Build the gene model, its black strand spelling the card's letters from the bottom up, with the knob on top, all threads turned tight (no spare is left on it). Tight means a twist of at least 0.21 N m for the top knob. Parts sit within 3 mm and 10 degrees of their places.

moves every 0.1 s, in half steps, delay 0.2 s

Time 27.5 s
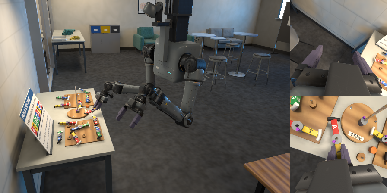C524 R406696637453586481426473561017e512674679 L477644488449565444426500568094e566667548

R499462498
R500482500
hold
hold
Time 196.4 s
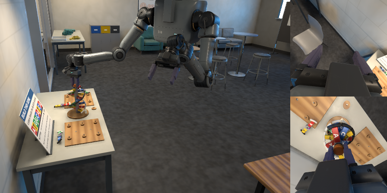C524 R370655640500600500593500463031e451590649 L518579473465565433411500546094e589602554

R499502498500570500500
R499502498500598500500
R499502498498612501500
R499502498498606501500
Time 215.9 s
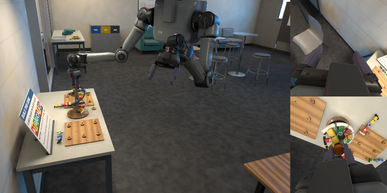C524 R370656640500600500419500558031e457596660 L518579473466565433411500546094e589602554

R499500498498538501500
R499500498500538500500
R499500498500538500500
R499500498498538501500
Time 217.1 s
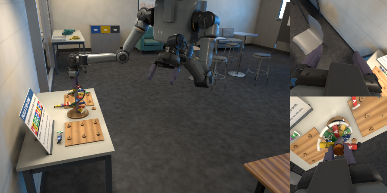C524 R370656640500600500515500599031e458596657 L518579473465565433411500546094e589602554

R499500498498614501500
R499500498498614501500
R499500498498614501500
R499500498498614501500
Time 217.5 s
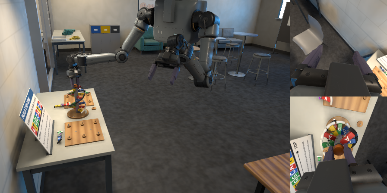C524 R370656640500600500585500553031e456595655 L518579473465565433411500546094e589602554

R499500498498614501500
R499500498498614501500
R499500498500610500500
R499500498500582500500
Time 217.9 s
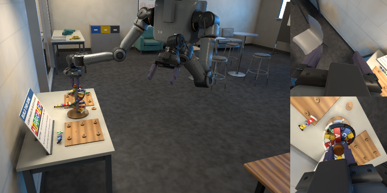C524 R370656640500600500592500460031e451589647 L518579473465565433411500546094e589602554

R499500498500554500500
R499500498500542500500
R499500498498538501500
R499500498498538501500
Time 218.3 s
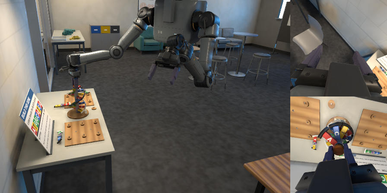C524 R370656640500600500557500418031e448585643 L518579473465565433411500546094e589602554

R499500498500544500500
R499500498500570500500
R499500498500590500500
R499500498500564500500
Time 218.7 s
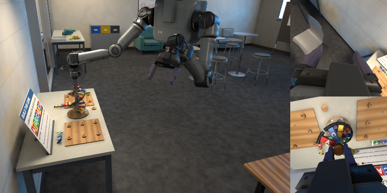C524 R370656640500600500526500403031e446582639 L518579473465565433411500546094e589602554

hold
hold
hold
R499500498500500500511
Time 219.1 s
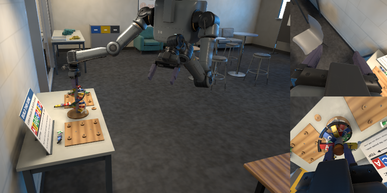C524 R370656640500600500490500401031e445580637 L518579473465565433411500546094e589602554

hold
hold
hold
hold
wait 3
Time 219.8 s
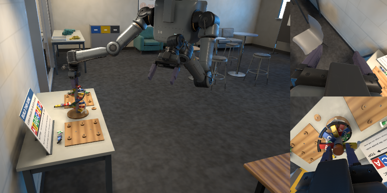C524 R369656639500600500490500401042e445579637 L518579473465565433411500546094e589602554

R500500500500474500500
R500500500500428500500e512522519
R501500502500396500500
R503502501500386500500
R500500500498386501500
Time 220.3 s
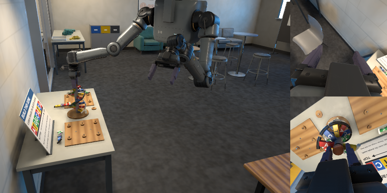C524 R369656640500600500526500403042e446583641 L518579473465565433411500546094e589602554

R500500500498386501500e525534539
R500500500500386500500
R502502499500386500500
R500500500498386501500
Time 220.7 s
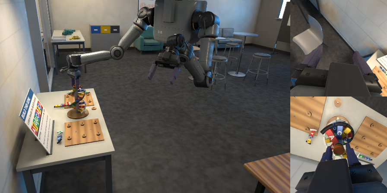C524 R369656640500600500586500449042e450588646 L518579473465565433411500546094e589602554

R498500501498386501500
R498500501498386501500
R500500500498386501500
R502500499500386500500
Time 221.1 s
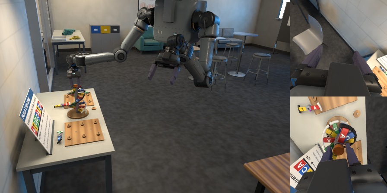C524 R370656640500600500594500534042e455594653 L518579473465565433411500546094e589602554

R500500500500386500500
R498500501498386501500
R498500501498386501500
R500500500500388500500
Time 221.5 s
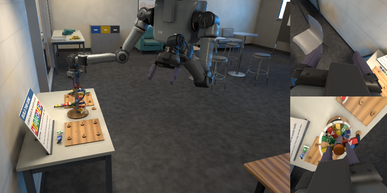C524 R370656639500600500522500597042e458596657 L518579473465565433411500546094e589602554

R500500500500386500500
R500500500500386500500
R500500500498386501500
R500500500498386501500
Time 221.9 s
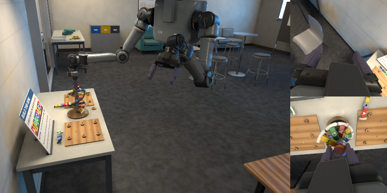C524 R370656639500600500449500586042e458596659 L518579473465565433411500546094e589602554

R500500500500386500500
R500500500500386500500
R500500500500386500500
R500500500500386500500
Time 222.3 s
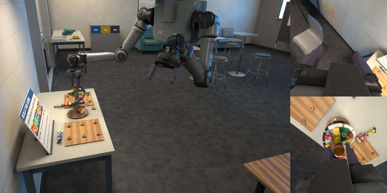C524 R370656640500600500400500504042e454594661 L518579473465565433411500546094e589602554

R499498498500386500500
R499498498500386500484
R500500500500386500500
R501500502499412498500
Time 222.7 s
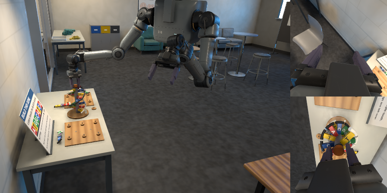C524 R370656639499600500426500433042e450591664 L518579473465565433411500546094e589602554

R501500502499460498500
hold
R499500498500500500492
hold
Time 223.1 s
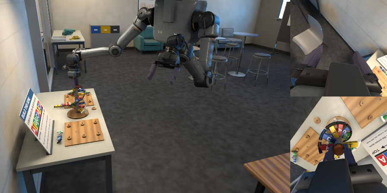C524 R370656640500600500479500402031e444587667 L518579473465565433411500546094e589602554

hold
R499500498498548501500
R499500498498596501500
R499500498500612500500
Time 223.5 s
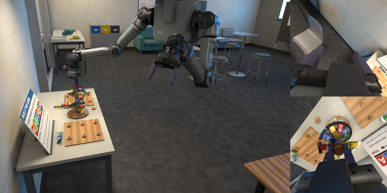C524 R370656640500600500475500403031e444586667 L518579473465565433411500546094e589602554

R499502498500612500500
R499502498498612501500
R501502497498612501500
R501502497497614499500
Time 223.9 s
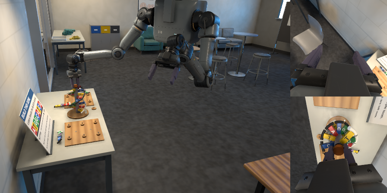C524 R370656640500600501411500454031e450591664 L518579473466565433411500546094e589602554

R499502498497614499500
R499502498500612500500
R499502498500612500500
R499502498500614500500
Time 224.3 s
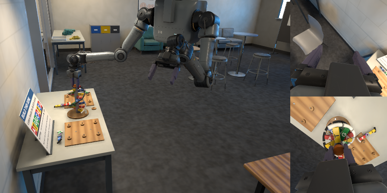C524 R370656640500600500407500536031e455595661 L518579473466565433411500546094e589602554

R499502498500614500500
R501502497498612501504
R501502497498612501500
R501502497499614498500
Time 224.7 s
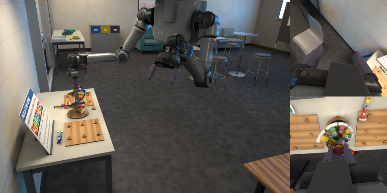C524 R369656640500600500466500594030e458596659 L518579473466565433411500546094e589602554

R501502497499614498500
R501502497498612501500
R501502497498612501500
R501502497500614500500
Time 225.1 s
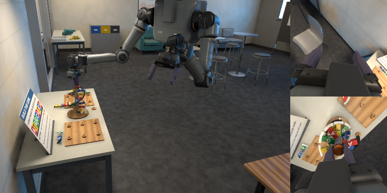C524 R370656640500600500557500582031e457596656 L518579473465565433411500546094e589602554

R501502497498608501500
R501502497498584501500
R501502497500560500500
R501500497498550501500
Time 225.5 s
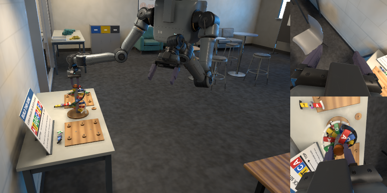C524 R370656640500600500597500526031e456594653 L518579473465565433411500546094e589602554

R501500497498548501500
R501500497500548500500
R501500497500546500500
R501500497498546501500
